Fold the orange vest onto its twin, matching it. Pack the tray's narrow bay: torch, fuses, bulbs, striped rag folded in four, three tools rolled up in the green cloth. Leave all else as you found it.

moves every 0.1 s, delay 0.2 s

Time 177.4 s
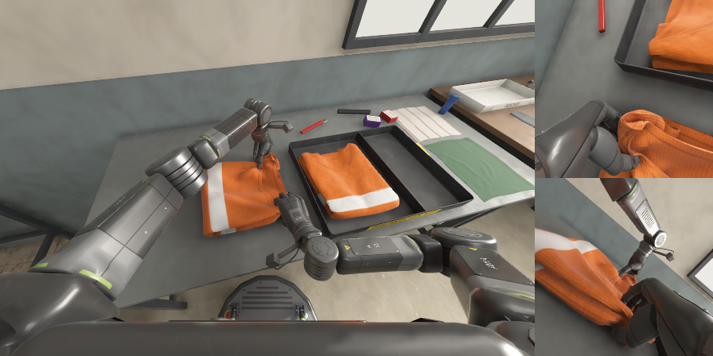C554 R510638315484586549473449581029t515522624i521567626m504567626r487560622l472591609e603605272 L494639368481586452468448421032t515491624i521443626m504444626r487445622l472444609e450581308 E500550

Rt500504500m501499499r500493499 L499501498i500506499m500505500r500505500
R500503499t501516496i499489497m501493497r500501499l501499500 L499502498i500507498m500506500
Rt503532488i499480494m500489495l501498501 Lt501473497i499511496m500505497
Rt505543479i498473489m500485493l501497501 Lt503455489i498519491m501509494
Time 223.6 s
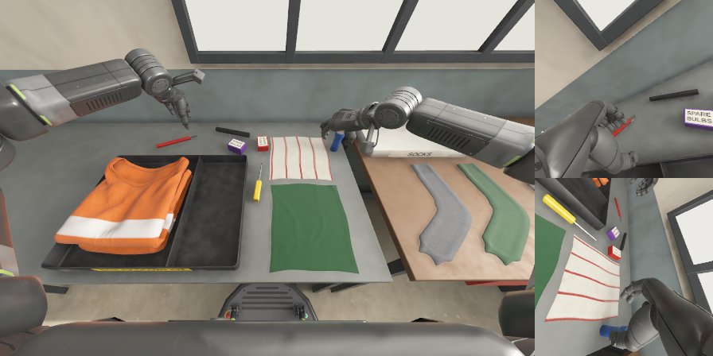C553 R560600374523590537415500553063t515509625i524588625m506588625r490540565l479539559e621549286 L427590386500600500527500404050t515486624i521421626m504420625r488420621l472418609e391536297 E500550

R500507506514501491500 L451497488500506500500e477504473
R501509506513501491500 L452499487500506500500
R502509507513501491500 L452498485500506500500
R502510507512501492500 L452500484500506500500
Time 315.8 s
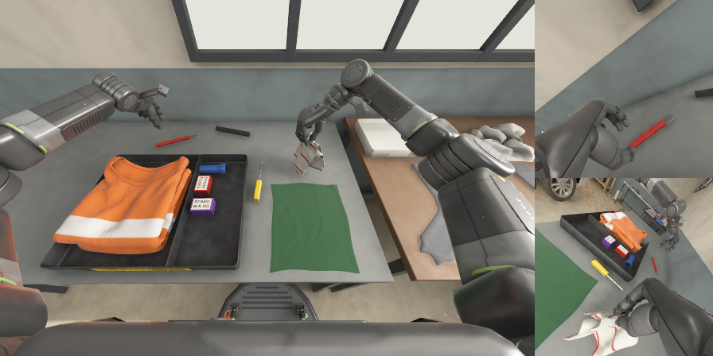C553 R534600370500600499400500492000t514537625i525548625m507551625r490543556l478542551e592561308 L397600396496599513533514407034t515478624i524429625m506429625r490459566l478461559e384550290 E500550

hold
hold
hold
hold
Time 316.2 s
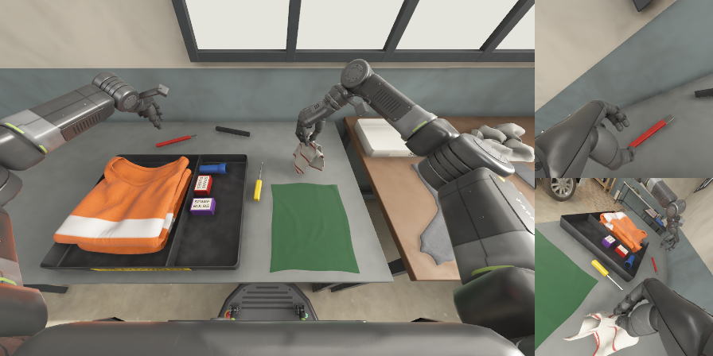C553 R534600370500600499400500491000t514537625i525548625m507551625r490543556l478542551e592562308 L397600396496599513533514407034t515478624i524429625m506429625r490459566l478461559e384550290 E500550

hold
hold
hold
hold
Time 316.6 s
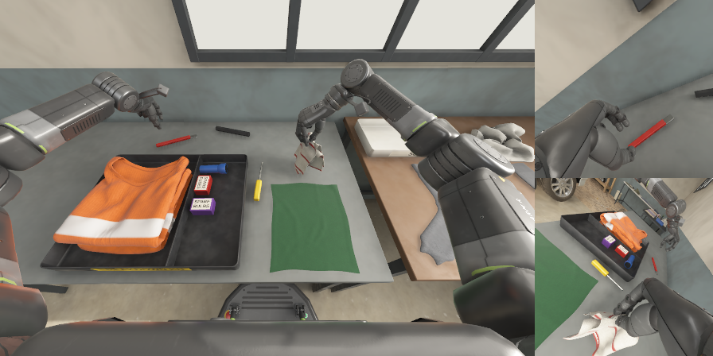C553 R534600370500600499400500491000t514537625i525548625m507551625r490543556l478542551e592562308 L397600396496599513533514407034t515478624i524429625m506429625r490459566l478461559e384550290 E500550

hold
R499498495
R497497490
R495497484
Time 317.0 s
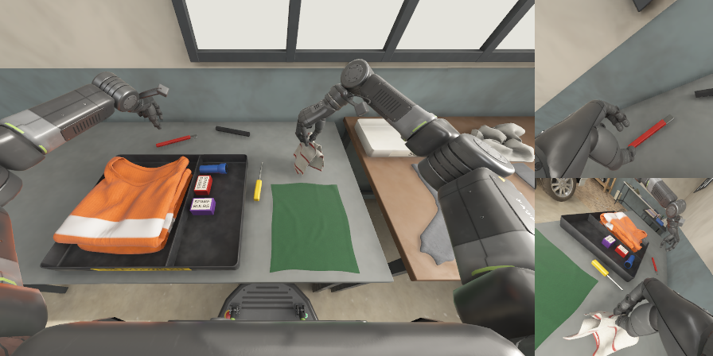C553 R534600370500600499400500491000t514537625i525548625m507551625r490543556l478542551e592562308 L397600396496599513533514407034t515478624i524429625m506429625r490459566l478461559e384550290 E500550

R493496479501501500500
R490495474
R488495470500501500500e516500490
R487496468500501500500
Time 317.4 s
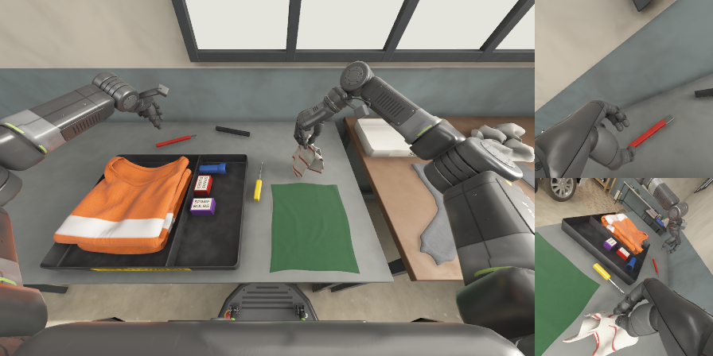C553 R531599365500600500400500492000t514537625i525548625m507551625r490543556l478542551e596563306 L397600395496599513533514407034t515478624i524429625m506429625r490459566l478461559e384550290 E500550

R487496468500501501500
R486496467500501501500
R486496467
R485497468500501500500
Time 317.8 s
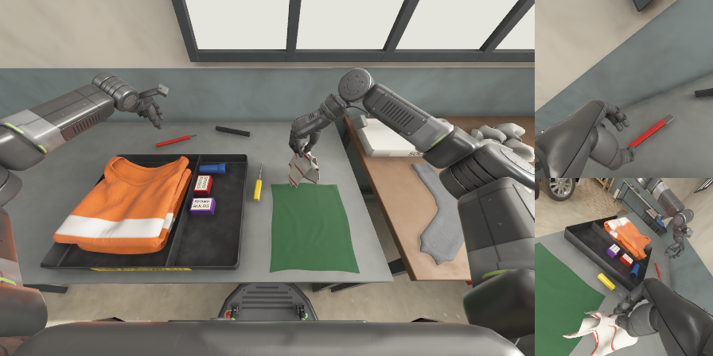C553 R526598353500600501400500493000t514537625i525548625m507551625r490543556l478542551e602563302 L397600395496599513533514407034t515478624i524429625m506429625r490459566l478461559e384550290 E500550

R485498469500502500500
R484498468
R484498468e504498497
R485499469499501500500
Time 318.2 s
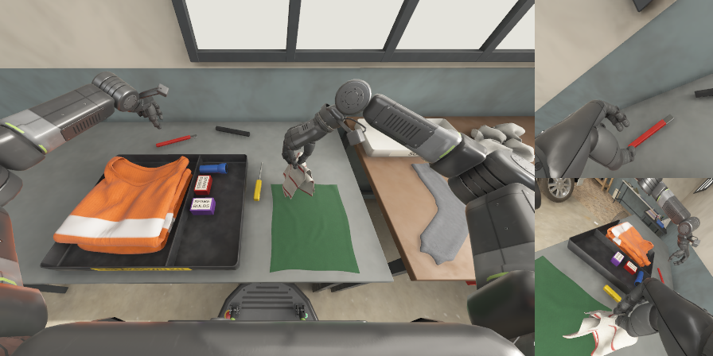C553 R520597341500600501400500495000t514537625i525548625m507551625r490543556l478542551e605564300 L397599396496599513533514407034t515478624i524429625m506429625r490459566l478461559e384550290 E500550

R485499469
R486500468500501501500
R486500468500501501500
R487500468
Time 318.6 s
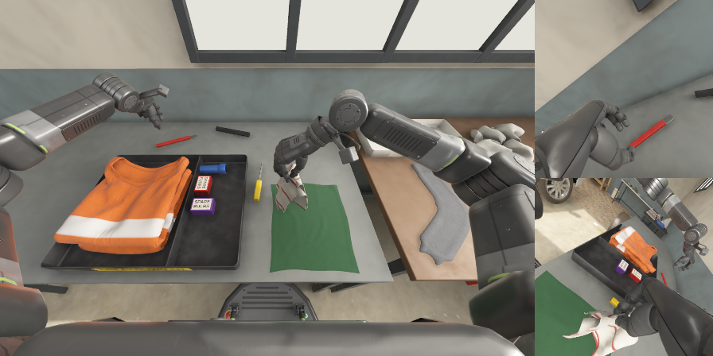C553 R514597328500600500400500496000t514537625i525548625m507551625r490543556l478542551e606564299 L397600396496599513533514407034t515478624i524429625m506429625r490459566l478461559e384550291 E500550

R486500467500501500500
R485501468
R484502468500501500500
R483503470500501500500
